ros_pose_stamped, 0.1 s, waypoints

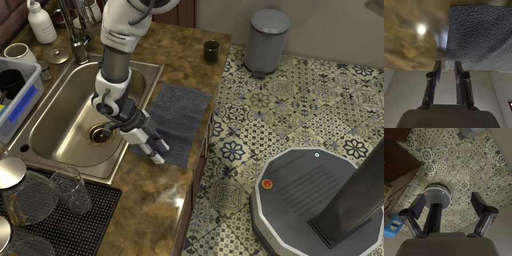R 680 -247 1053, 0 0 -100, 0 -100 0, 96. L 217 626 835, -34 -34 -88, 70 -72 0, 30. Camera -226 796 1569, 51 -31 -80, -51 -86 1
right_pose: {position: {x: 0.6796, y: -0.2474, z: 1.0535}, orientation: {x: 1.000, y: 0.000, z: -0.001, w: 0.001}}
right_gripper: {position: 0.0960}
left_pose: {position: {x: 0.2169, y: 0.6263, z: 0.8350}, orientation: {x: 0.898, y: 0.363, z: -0.229, w: 0.095}}
left_gripper: {position: 0.0296}

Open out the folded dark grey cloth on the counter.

right_pose: {position: {x: 0.6788, y: -0.2475, z: 1.0538}, orientation: {x: 1.000, y: 0.000, z: -0.001, w: 0.001}}
left_pose: {position: {x: 0.2141, y: 0.6283, z: 0.8537}, orientation: {x: 0.898, y: 0.363, z: -0.230, w: 0.096}}
